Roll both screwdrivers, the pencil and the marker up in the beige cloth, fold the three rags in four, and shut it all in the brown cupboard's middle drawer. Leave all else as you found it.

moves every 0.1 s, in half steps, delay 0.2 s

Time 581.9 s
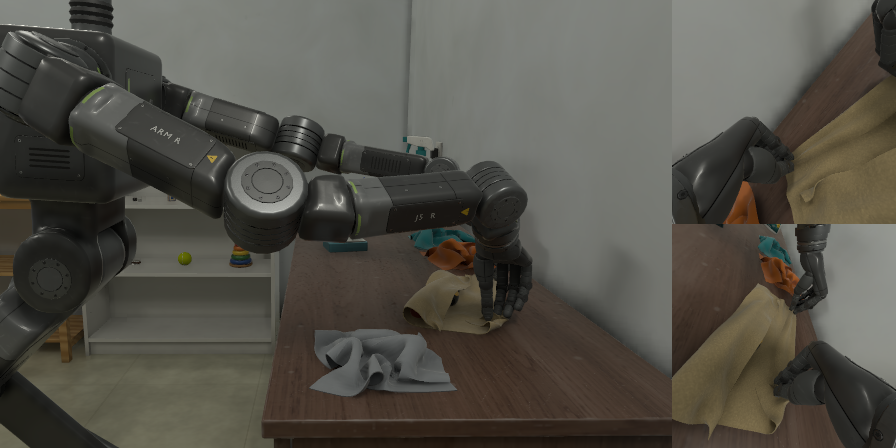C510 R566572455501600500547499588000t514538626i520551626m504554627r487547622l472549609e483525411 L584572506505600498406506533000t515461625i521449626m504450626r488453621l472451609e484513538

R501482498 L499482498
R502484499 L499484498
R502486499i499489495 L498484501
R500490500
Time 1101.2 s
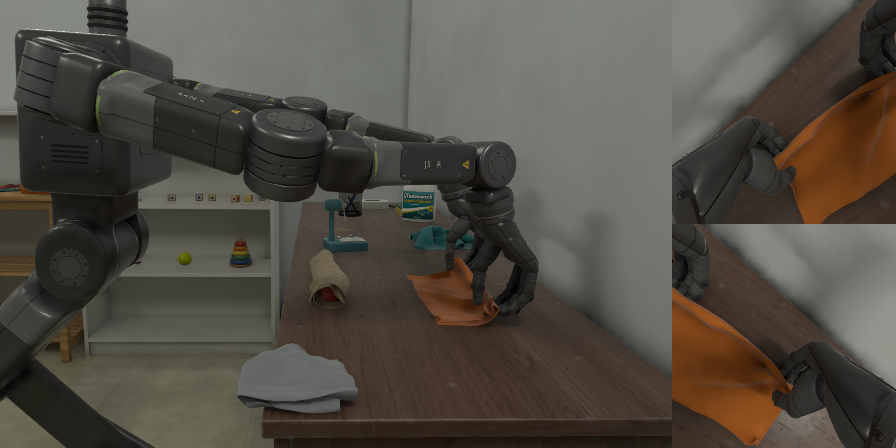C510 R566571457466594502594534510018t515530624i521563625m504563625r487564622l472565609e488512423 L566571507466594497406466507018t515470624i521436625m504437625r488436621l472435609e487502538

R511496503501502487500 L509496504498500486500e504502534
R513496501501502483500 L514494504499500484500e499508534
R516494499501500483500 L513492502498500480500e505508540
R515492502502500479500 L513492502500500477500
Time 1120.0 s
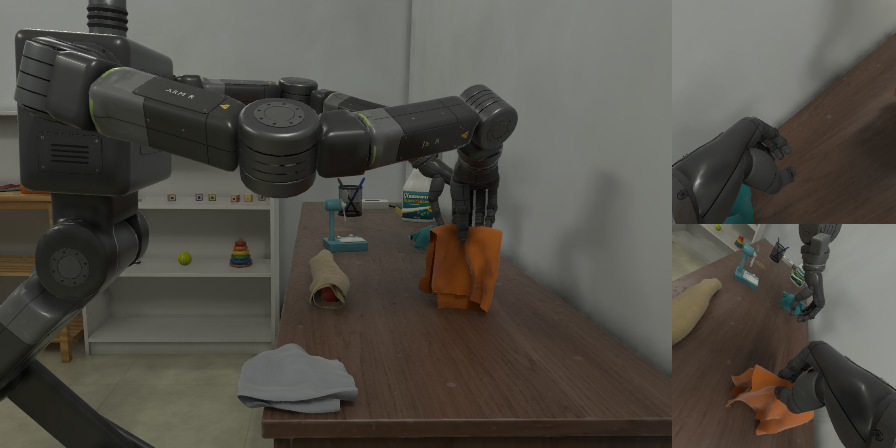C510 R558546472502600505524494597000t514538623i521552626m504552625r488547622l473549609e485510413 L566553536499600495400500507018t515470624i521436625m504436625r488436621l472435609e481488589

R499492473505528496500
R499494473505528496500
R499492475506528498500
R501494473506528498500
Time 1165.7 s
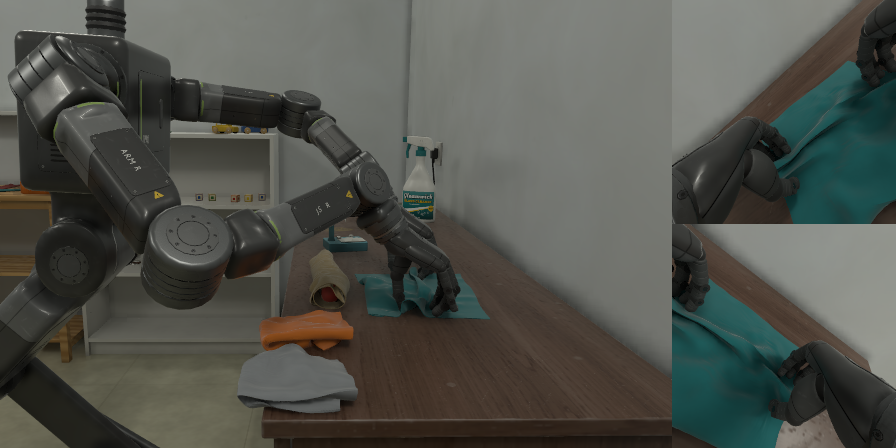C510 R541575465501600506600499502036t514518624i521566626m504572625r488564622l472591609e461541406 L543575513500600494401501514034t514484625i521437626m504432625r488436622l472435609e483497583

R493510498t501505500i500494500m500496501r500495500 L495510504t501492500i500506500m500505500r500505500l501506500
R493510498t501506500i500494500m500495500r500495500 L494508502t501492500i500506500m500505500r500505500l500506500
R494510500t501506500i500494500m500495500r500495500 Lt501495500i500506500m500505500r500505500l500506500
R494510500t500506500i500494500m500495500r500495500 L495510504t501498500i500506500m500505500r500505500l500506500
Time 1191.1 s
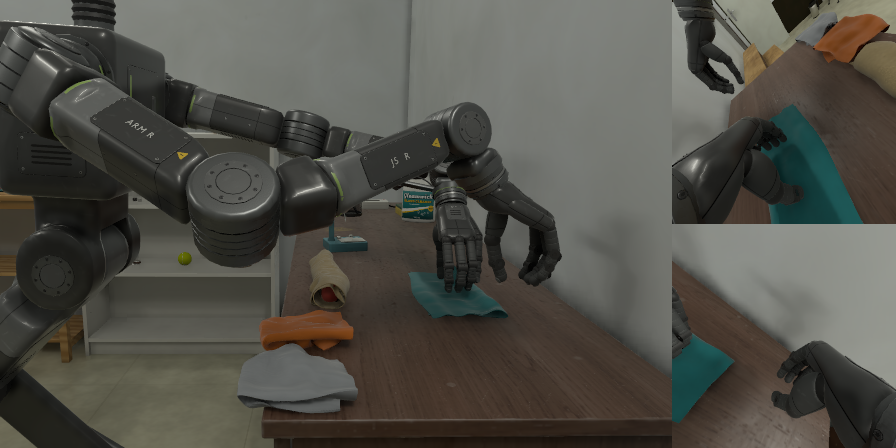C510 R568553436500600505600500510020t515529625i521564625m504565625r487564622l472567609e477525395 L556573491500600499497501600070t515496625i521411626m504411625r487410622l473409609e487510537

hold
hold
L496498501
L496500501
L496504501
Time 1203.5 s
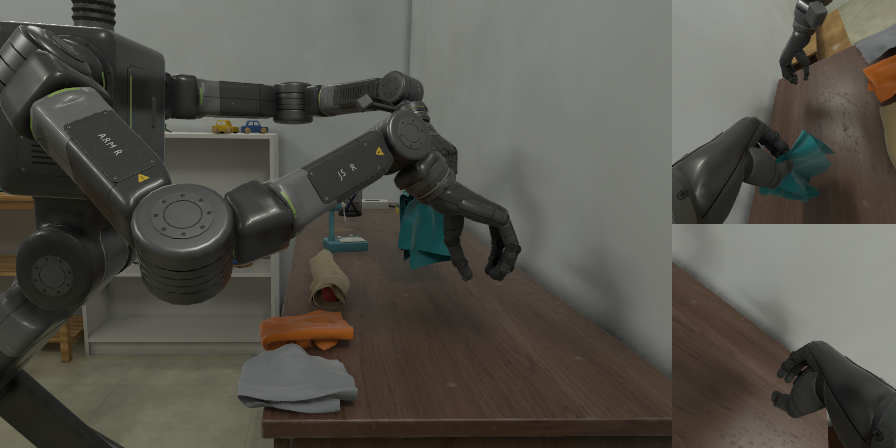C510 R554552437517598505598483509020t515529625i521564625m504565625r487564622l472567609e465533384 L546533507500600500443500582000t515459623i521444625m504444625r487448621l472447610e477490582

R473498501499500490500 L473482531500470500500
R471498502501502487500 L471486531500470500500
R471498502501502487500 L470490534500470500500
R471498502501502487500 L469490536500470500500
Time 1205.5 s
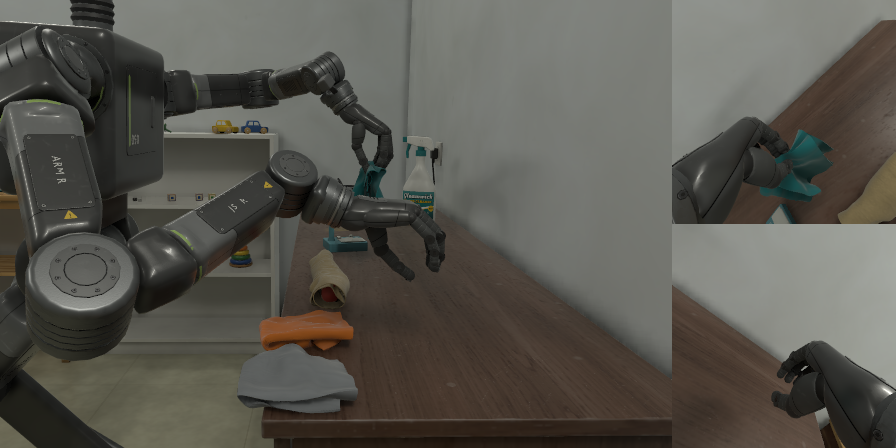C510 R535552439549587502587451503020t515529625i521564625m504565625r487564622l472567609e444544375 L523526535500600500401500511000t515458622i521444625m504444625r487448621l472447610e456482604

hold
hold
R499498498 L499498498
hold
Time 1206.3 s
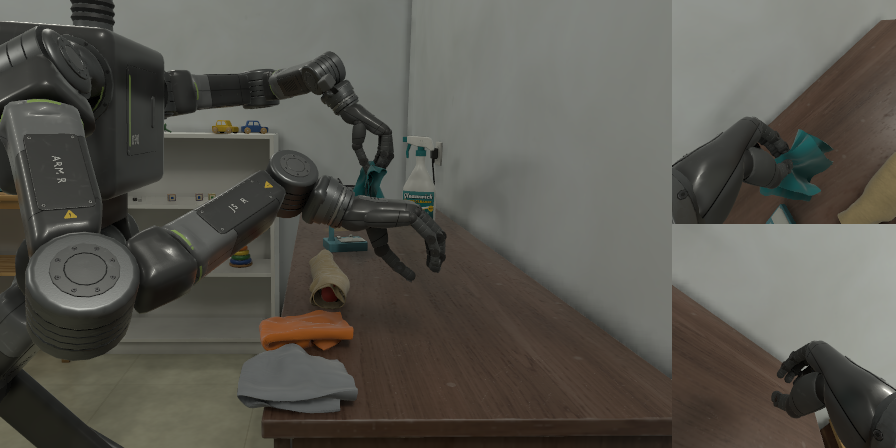C510 R535552439549587502587451503020t515529625i521564625m504565625r487564622l472567609e444544375 L524526535500600500401500511000t515458622i521444625m504444625r487448621l472447610e456482604

B498500500
B490500500
L496498499 B477500500
B463500501
B451499501
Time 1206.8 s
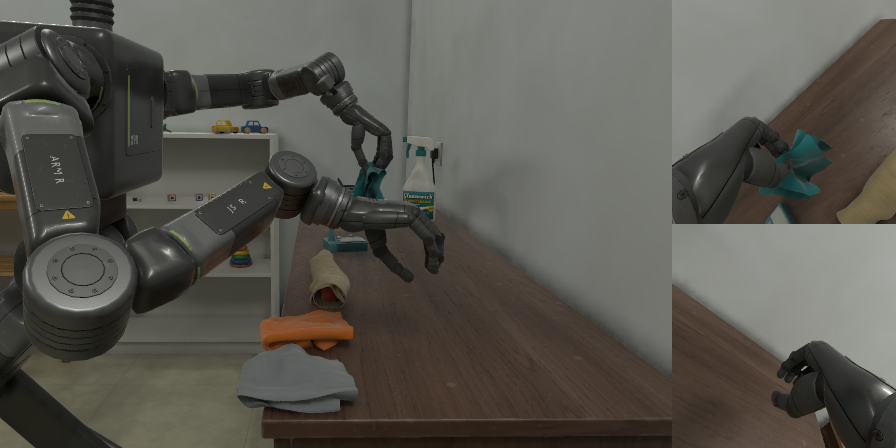C510 R532553438549587502587451503020t515529625i521564625m504565625r487564622l472567609e440543375 L521527535499600500401499511000t515458622i521444625m504444625r487448621l472447610e452482604

B443499501
B440500501
B441500501
B446499501
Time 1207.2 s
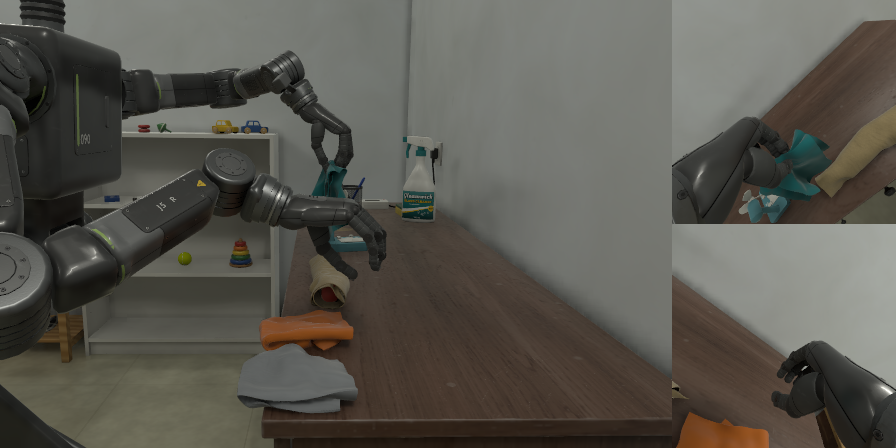C510 R507552438550587502587450503020t515529625i521564625m504565625r487564622l472567609e417543374 L496525534500600500401500511000t515458622i521444625m504444625r487448621l472447610e428482604

B455499501
B467500501
B481500500
B494501500
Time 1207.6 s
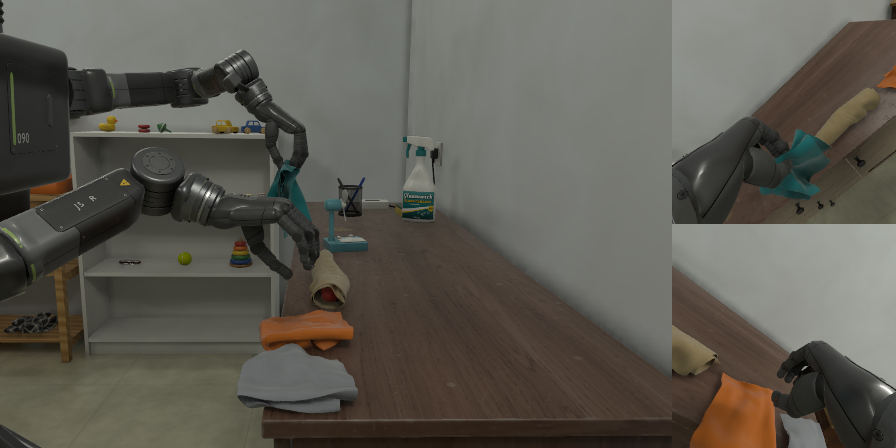C510 R488551437550587502587450503020t515529625i521564625m504565625r487564622l472567609e398544374 L475525533500600500401500510000t515458622i521444625m504444625r487448621l472447610e409482603

B499506500
B499514500
B495522500
B493530501
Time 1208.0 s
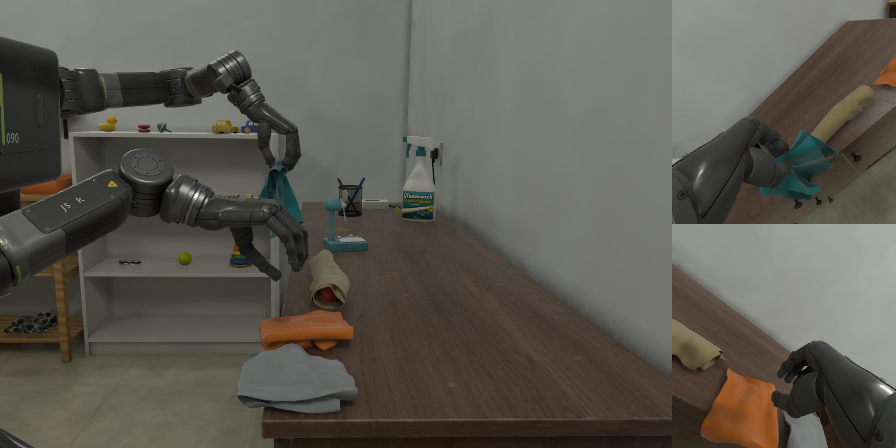C510 R487553440549587502587451503020t515529625i521564625m504565625r487564622l472567609e396544376 L475526536499600500401499511000t515458622i521444625m504444625r487448621l472447610e407482605

B490537501
B489543501
B488549501
B488554501
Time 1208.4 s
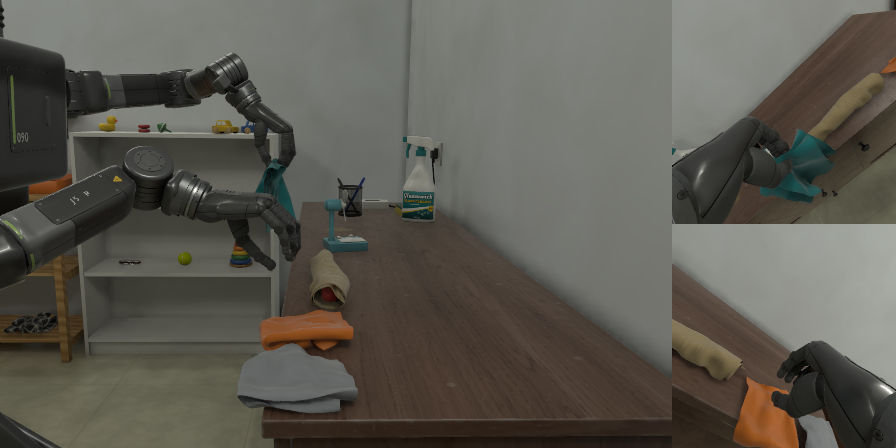C510 R482552458549587502587451504020t515529625i521564625m504565625r487564622l472567609e392544391 L469526553500600500401500510000t515458622i521444625m504444625r487448621l472447610e402482620

B487558501
B486562501
B484566502
B484567502
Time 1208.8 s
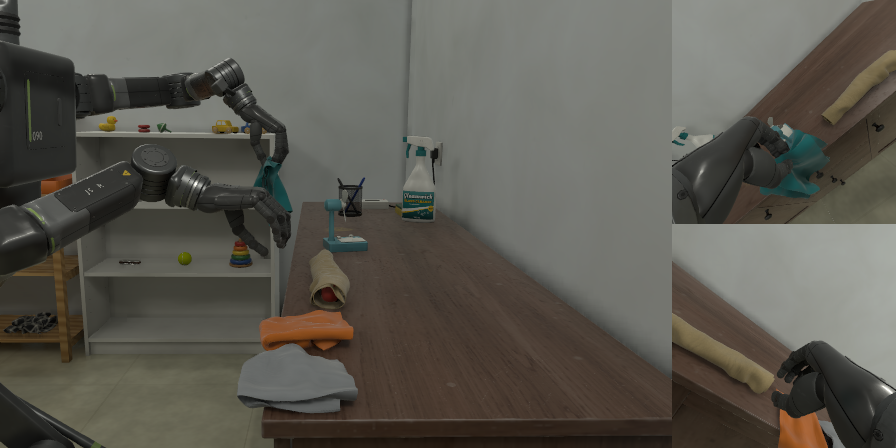C510 R477552479549587502587451504020t515529625i521564625m504565625r487564622l472567609e386543415 L464526575500600500400500510000t515458622i521444625m504444625r487448621l472447610e395482645

B484568502
B484569501
B484568501
B484566501
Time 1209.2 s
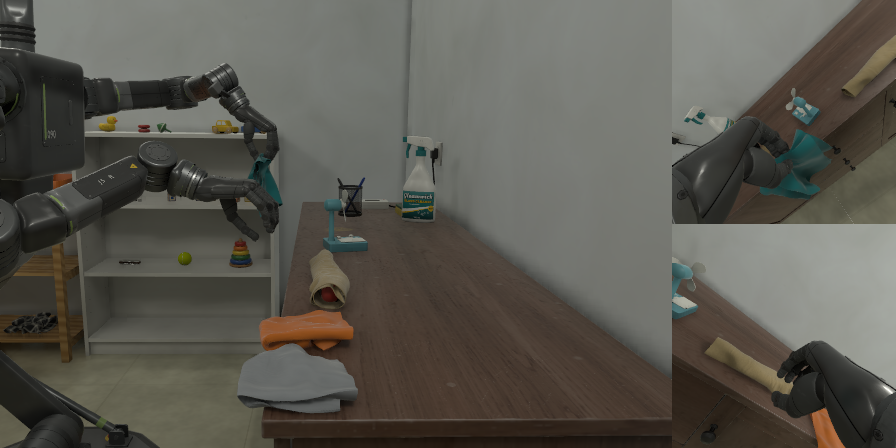C510 R468552509549587503587451504020t515529625i521564625m504565625r487564622l472567609e379543445 L455526605500600500400500509000t515458622i521444625m504444625r487448621l472447610e387482674

B484565502
B486562502
B487558501
B488553501
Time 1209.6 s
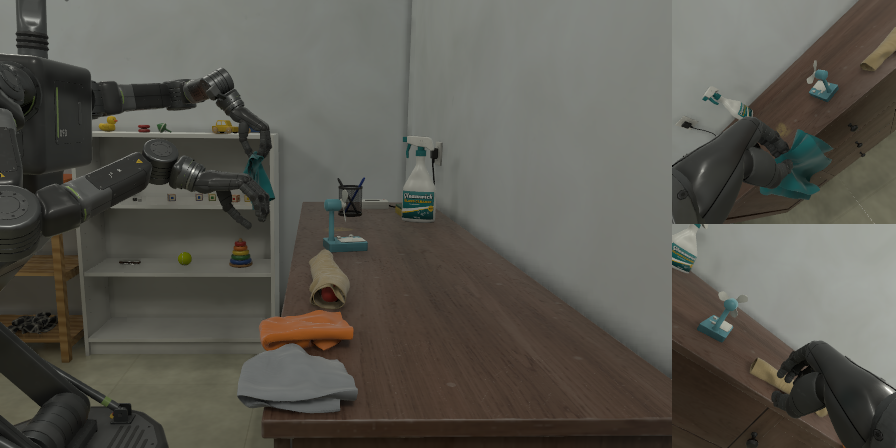C510 R461552537549587503587451505020t515529625i521564625m504565625r487564622l472567609e371544472 L447526633500600500400500509000t515458622i521444625m504444625r487448621l472447610e378482701

L501498496 B488547501
B490541501
B492534501
B494527501
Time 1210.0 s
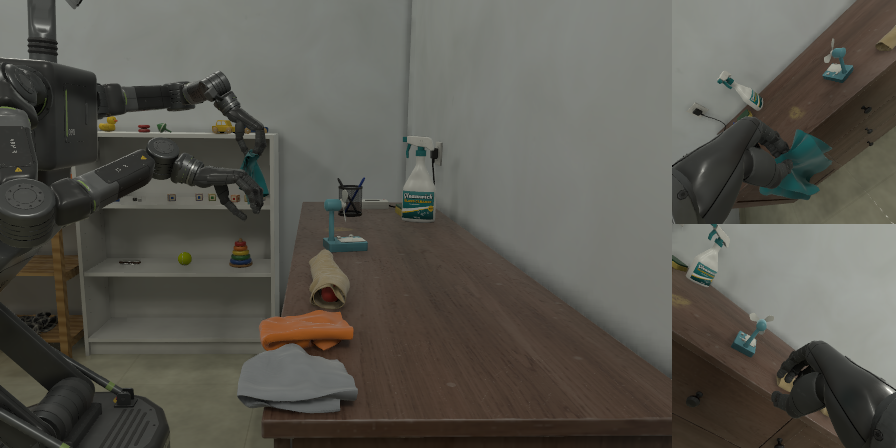C510 R455552560549587503587451505020t515529625i521564625m504565625r487564622l472567609e366543492 L441526656500600500400500509000t515458622i521444625m504444625r487448621l472447610e372482721

B495519500
B497512500
hold
hold
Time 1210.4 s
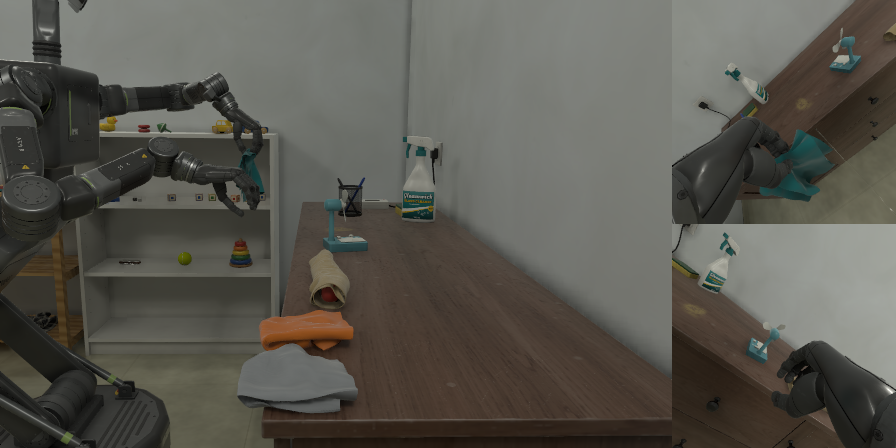C510 R453552567549587503587451505020t515529625i521564625m504565625r487564622l472567609e363543501 L439526663500600500400500508000t515458622i521444625m504444625r487448621l472447610e370482730

hold
hold
hold
hold
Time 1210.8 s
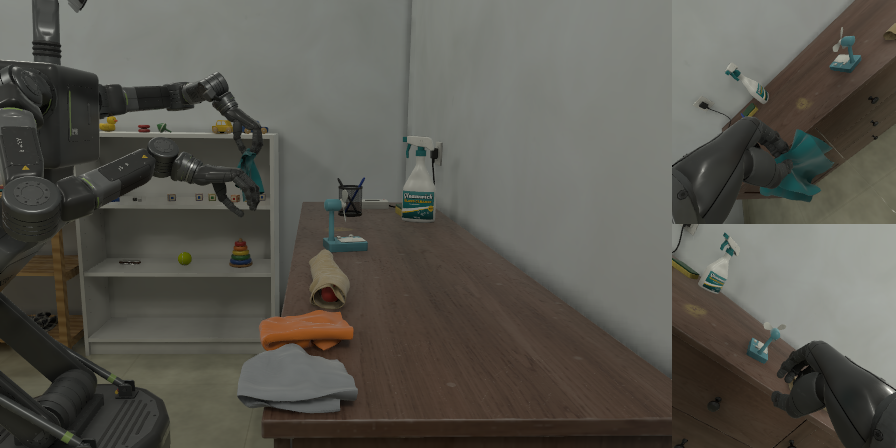C510 R453552567549587503587451505020t515529625i521564625m504565625r487564622l472567609e363544501 L439526663500600500400500508000t515458622i521444625m504444625r487448621l472447610e370482731

hold
hold
hold
hold
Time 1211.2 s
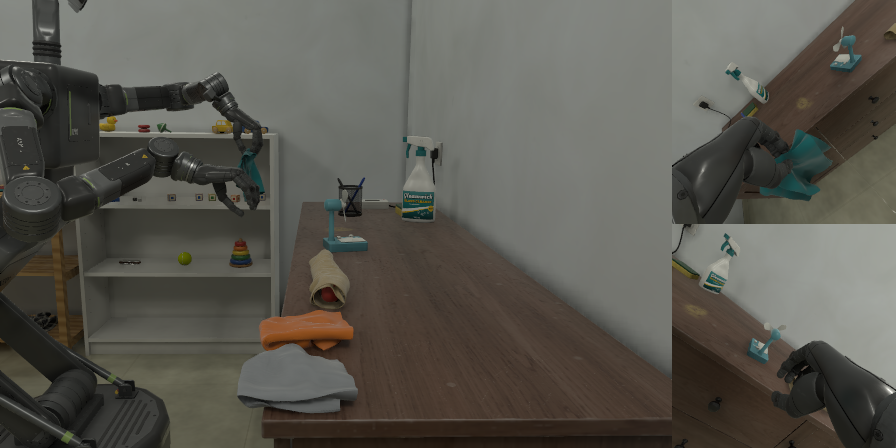C510 R453552567549587503587451505020t515529625i521564625m504565625r487564622l472567609e363544501 L439526663500600500400500508000t515458622i521444625m504444625r487448621l472447610e369482731

hold
hold
hold
hold
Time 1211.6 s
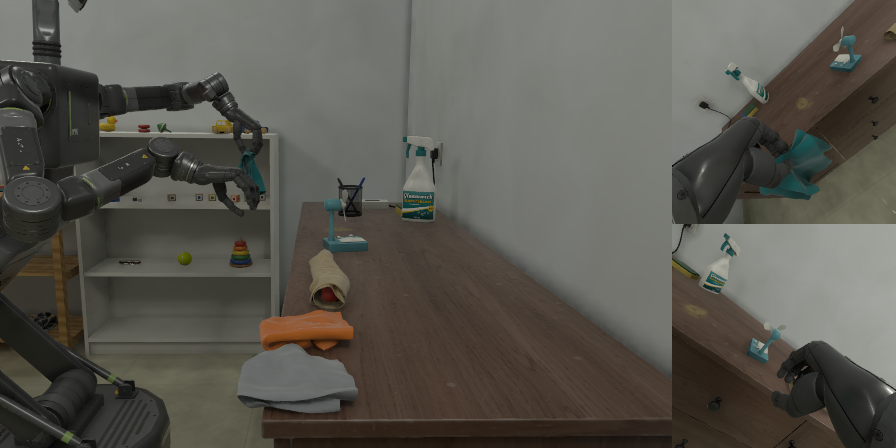C510 R453552567549587503587451505020t515529625i521564625m504565625r487564622l472567609e363544501 L439526663500600500400500508000t515458622i521444625m504444625r487448621l472447610e369482731

hold
hold
hold
hold
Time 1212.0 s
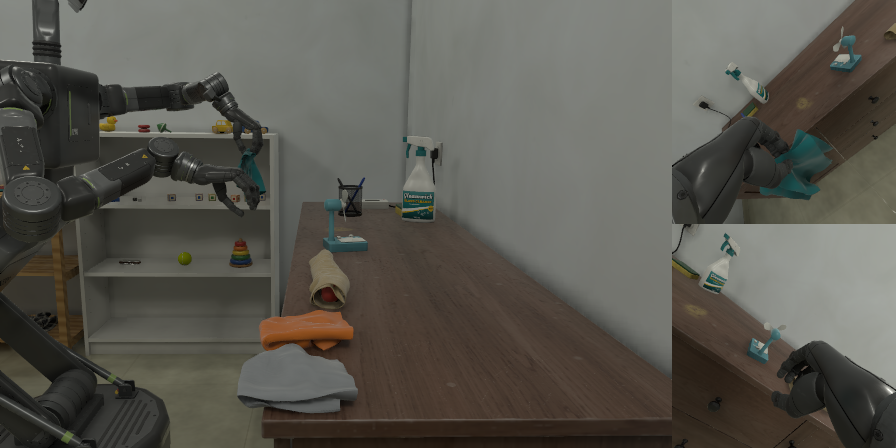C510 R453552567549587503587451505020t515529625i521564625m504565625r487564622l472567609e363544501 L439526663500600500400500508000t515458622i521444625m504444625r487448621l472447610e369482731

hold
hold
hold
hold
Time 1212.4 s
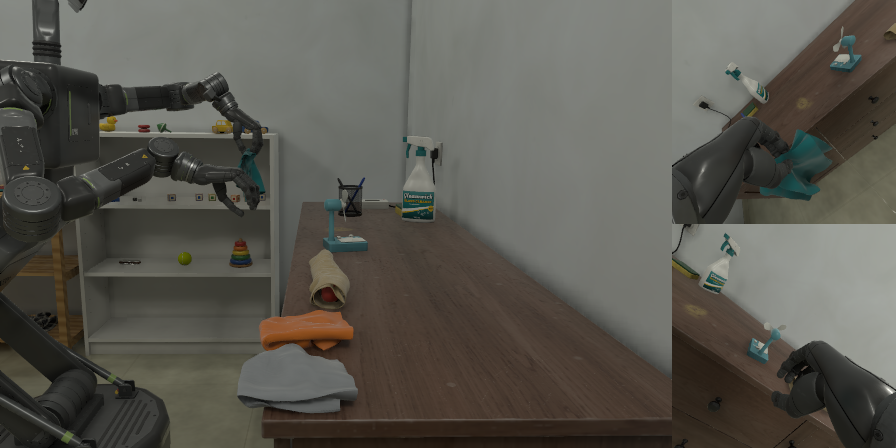C510 R453552567549587503587451505020t515529625i521564625m504565625r487564622l472567609e363544501 L439526663500600500400500508000t515458622i521444625m504444625r487448621l472447610e369482731

hold
R498506501e497514505 L498504501e502516501
R498516501e493532512 L498514501e504536501
R498528501e492550515 L500528500e509554502
R500534500e494560516 L500536500e511564501
R499544498e496568516 L499546498e511572503
R499554498501500502500e494574516 L499552498501500502500e513578502
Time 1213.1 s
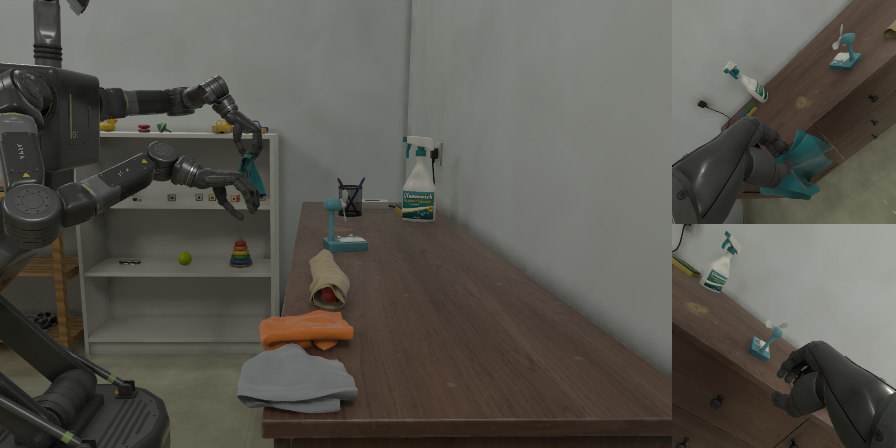C510 R453557567549587503587451505020t515529625i521564625m504565625r487564622l472567609e362552504 L439531663500600500400500508000t515458622i521444625m504444625r487448621l472447610e371491731

R498562501e490576517 L500560500e513582502
R500558500e492572515 L500558500e511578503
R498552501e497566511 L498552501e511570503
R498546499e500564508 L498546499e511566503
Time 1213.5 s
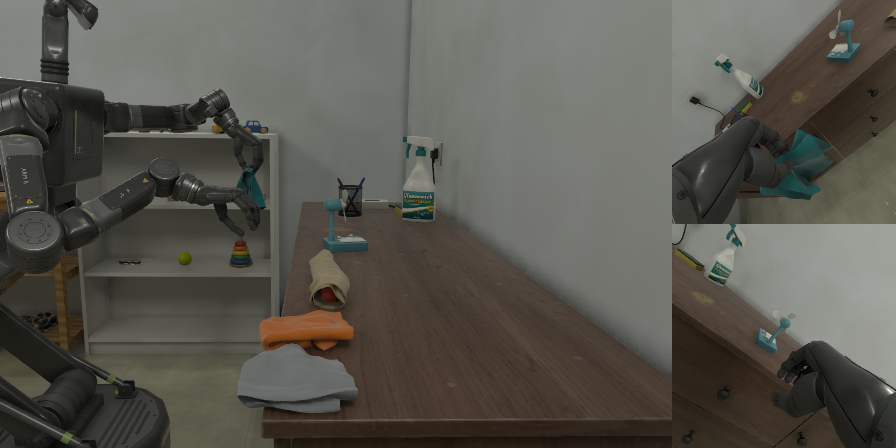C510 R453567567548588503587452505020t515529625i521564625m504565625r487564622l472567609e360566507 L439541663499600500400499508000t515458622i521444625m504444625r487448621l472447610e373506731

R499546498e502564508 L499546498e513566502
R499548498e502564508 L499548498e513568502
R498546501e504564507 L500546500e514564504
R498546501e505564509 L498546501501500502500e514566504
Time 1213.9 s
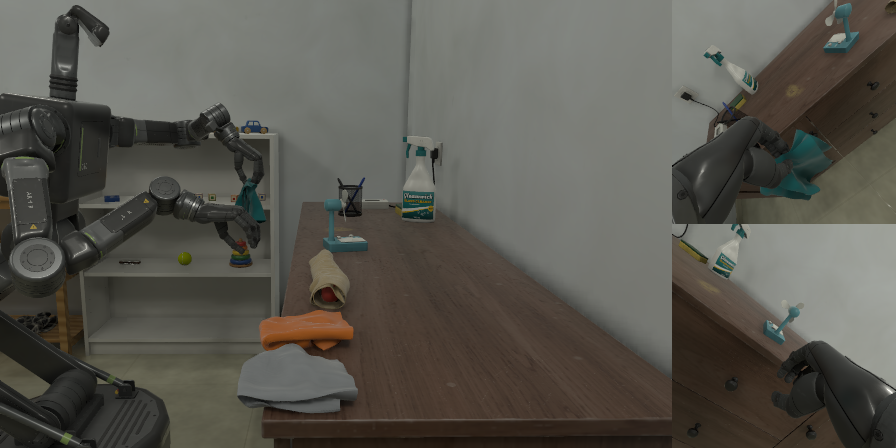C510 R453578567548588503587452505020t515529625i521564625m504565625r487564622l472567609e360578508 L439552663499600500400499509000t515458622i521444625m504444625r487448621l472447610e376519732

R498544501e507564509 L498542501e516564504
R499546498e505564509 L498546499e516566504
R498548499500500500500e505566509 L498548499e516568504
R498548499e507568510 L498546499e518568503
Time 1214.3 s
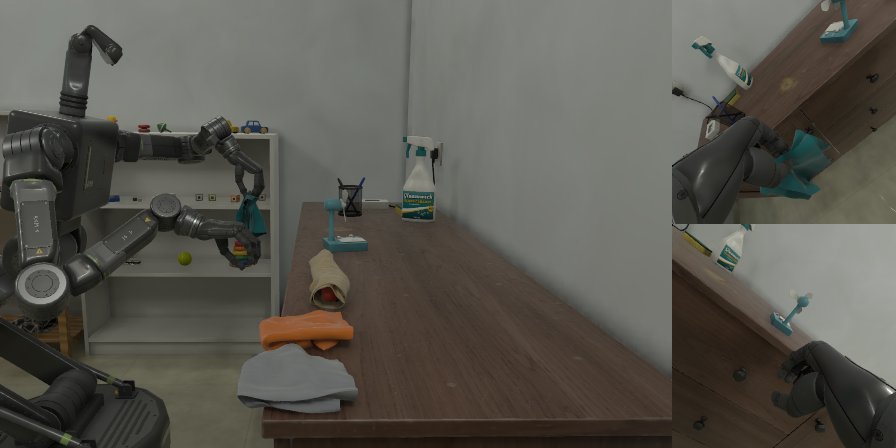C510 R453587567548588503587452505020t515529625i521564625m504565625r487564622l472567609e361591510 L439560663498600500400498509000t515458622i521444625m504444625r487448621l472447610e379531733

R498546501e509568510 L500544500e520568503
R500544500500500500500e509568510 L500544500e520568503
R499546498e509568510 L498548499e521570502
R499546498e510570512 L498546499e523570502
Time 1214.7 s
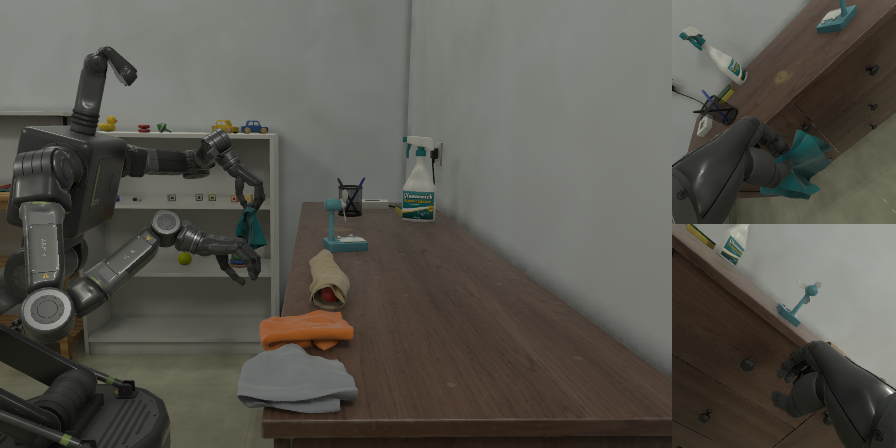C510 R453596567548588503588452505020t515529625i521564625m504565625r487564622l472567609e362604511 L440570663498600500400498508000t515458622i521444625m504444625r487448621l472447610e382545733

R498546501e510572512 L498546499e523572502
R498546501e509572516 L499544498e525572501
R498544501e505582532 L498544499e525570501
R500552500501500502500e499590546 L498542499e527570501
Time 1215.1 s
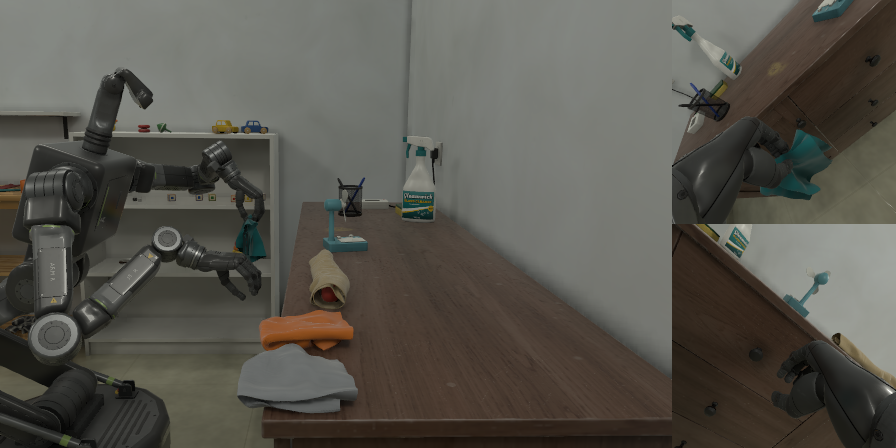C510 R453606567548588503588452505020t515529625i521564625m504565625r487564622l472567609e364618513 L439579663498600500400498509000t515458622i521444625m504444625r487448621l472447610e386558734

R502564499499500504500e497586540 L498540499500500500500e529570500
R501584498498500509500e496576522 L498538499e532570497
R501588498499500511500e502568508 L498532499e534568496
R499578498500500508500e511566503 L496526499499500498500e538564495
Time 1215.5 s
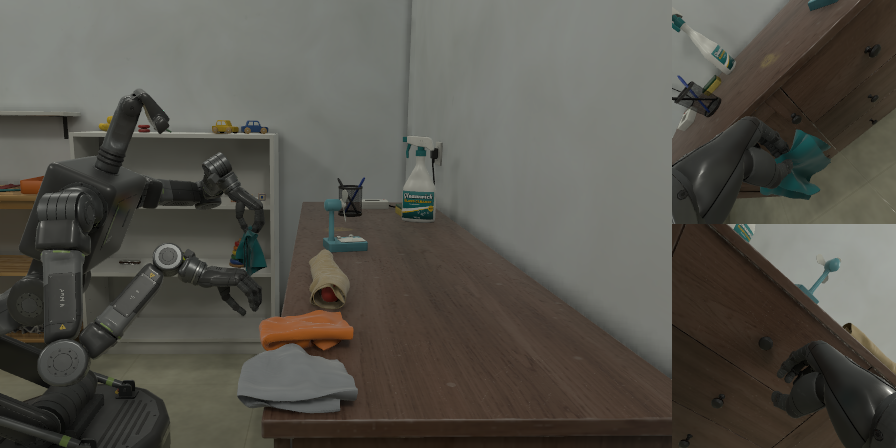C510 R453619567545589503589455506020t515529625i521564625m504565625r487564622l472567609e363634520 L439589663498600500400498509000t515458622i521444625m504444625r487448621l472447610e392572734

R500554500500500506500e513550501 L496514499e533548493
R498530501e506528500 L496502499e523528493
Le509510495
hold
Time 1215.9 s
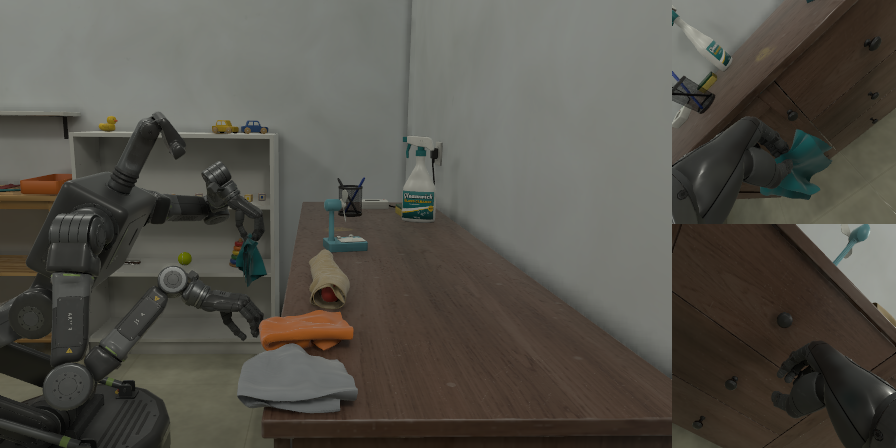C510 R453631567541591502591459506020t515529625i521564625m504565625r487564622l472567609e365644520 L439593663499600499400499508000t515458622i521444625m504444625r487448621l472447610e398581733

hold
hold
hold
hold
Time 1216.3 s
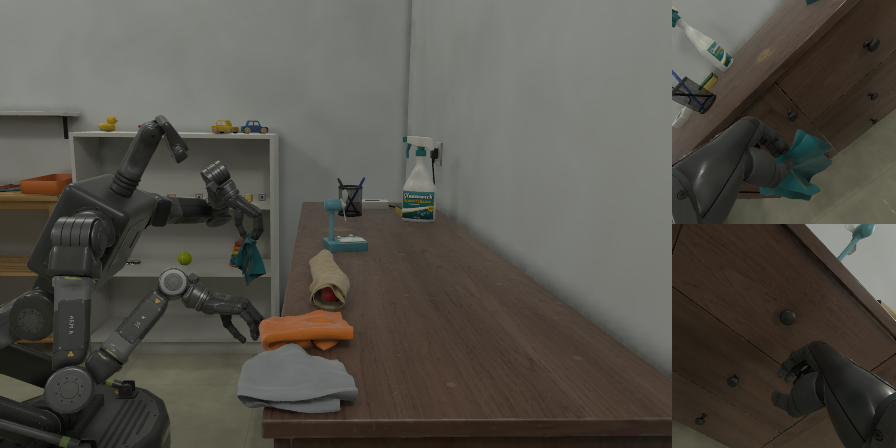C510 R453632567541591502591459506020t515529625i521564625m504565625r487564622l472567609e365644521 L439592663499600499400499509000t515458622i521444625m504444625r487448621l472447610e398581733

hold
hold
hold
hold
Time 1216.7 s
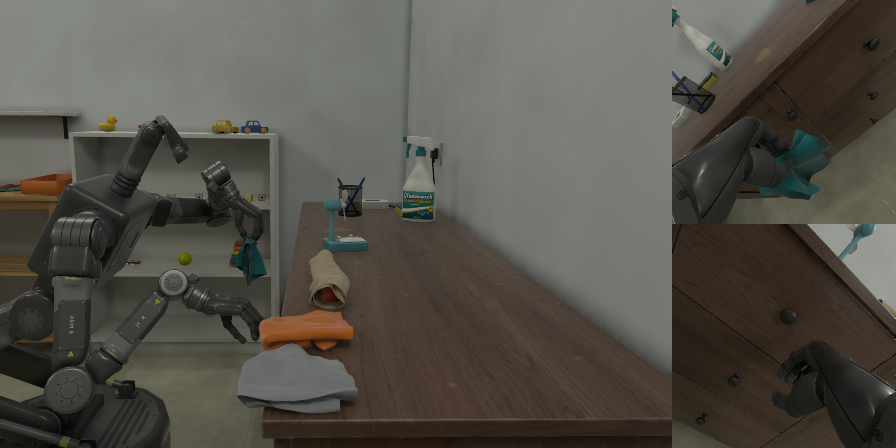C510 R453632567541591502591459506020t515529625i521564625m504565625r487564622l472567609e365644521 L439592663499600499400499509000t515458622i521444625m504444625r487448621l472447610e398581733

hold
hold
hold
Re504494491
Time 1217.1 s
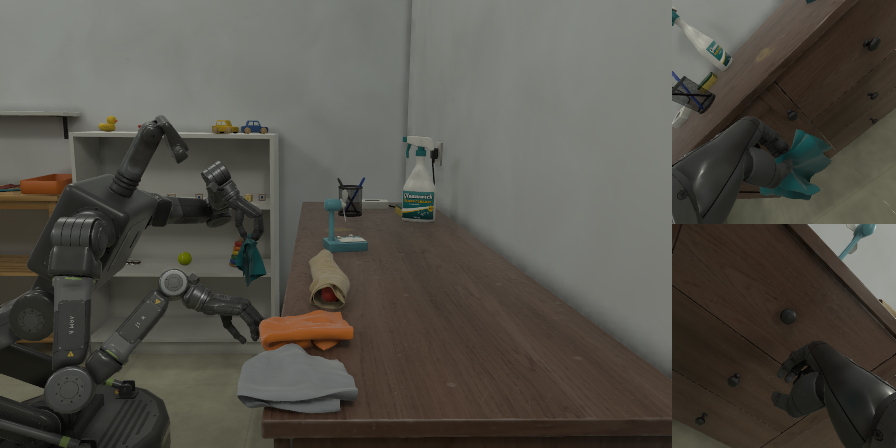C510 R453632567541591502591459506020t515529625i521564625m504565625r487564622l472567609e364644520 L439592663499600499400499509000t515458622i521444625m504444625r487448621l472447610e398581733

Re514484469
Re523472450
Re529464442
Re532460443
